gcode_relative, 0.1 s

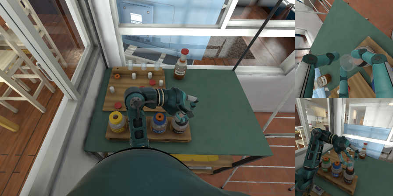R 366 -211 233, 2 -66 -75, 0 75 -66, 34, tips 0 -20 150, 24 14 152, -25 14 152. Base. Head -8 55. Camera 101 -10 729, 57 -8 -82, -14 -99 0

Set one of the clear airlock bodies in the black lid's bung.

G91 G1 X0.0 Y0.0 Z-1.0 A0.0 B0.0 C0.0 S27.3
M100 (thumb) 0.0 -5.8 0.5
M100 (index) 5.9 3.8 1.4
M100 (middle) -5.9 3.3 1.5
